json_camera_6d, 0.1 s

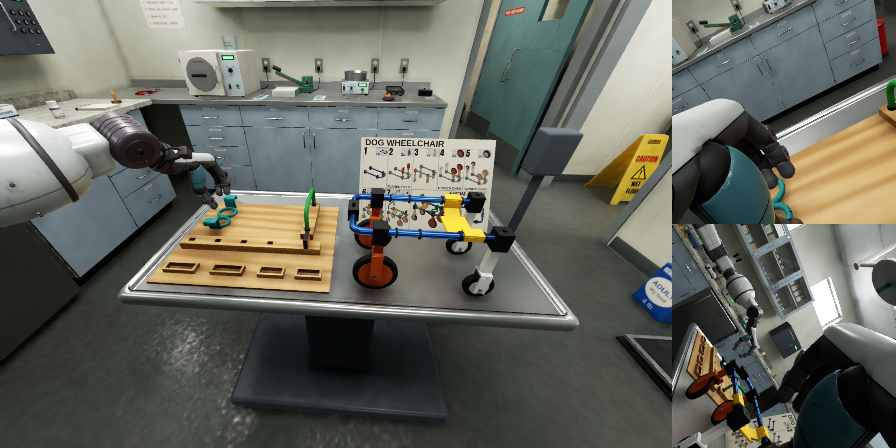R 556 34 309, -44 19 88, -81 -52 -29, 46, tips 21 25 154, 29 91 154, 6 91 154. L -337 -79 707, 15 73 67, -6 68 -73, 42, tips 22 -27 153, 33 -89 154, 9 -89 154. Base. Head 3 36. Camera 510, 0 -81 -59
{"right": {"position": [0.556, 0.034, 0.309], "rotation": [-0.402, 0.835, -0.377, -0.806, -0.518, -0.288], "gripper": 0.046, "thumb": [0.021, 0.025, 0.154], "index": [0.029, 0.091, 0.154], "middle": [0.006, 0.091, 0.154]}, "left": {"position": [-0.337, -0.079, 0.707], "rotation": [0.986, -0.070, -0.150, -0.062, 0.684, -0.726], "gripper": 0.042, "thumb": [0.022, -0.027, 0.153], "index": [0.033, -0.089, 0.154], "middle": [0.009, -0.089, 0.154]}, "base": [0.000, 0.000, 0.000], "head": [0.053, 0.628]}

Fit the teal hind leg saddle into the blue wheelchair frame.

{"right": {"position": [0.556, 0.034, 0.309], "rotation": [-0.401, 0.834, -0.378, -0.806, -0.517, -0.287], "gripper": 0.046, "thumb": [0.021, 0.025, 0.154], "index": [0.029, 0.090, 0.154], "middle": [0.006, 0.091, 0.154]}, "left": {"position": [-0.377, -0.063, 0.737], "rotation": [0.986, -0.071, -0.148, -0.059, 0.687, -0.724], "gripper": 0.042, "thumb": [0.021, -0.027, 0.153], "index": [0.033, -0.089, 0.154], "middle": [0.009, -0.089, 0.154]}, "base": [0.000, 0.000, 0.000], "head": [0.050, 0.630]}
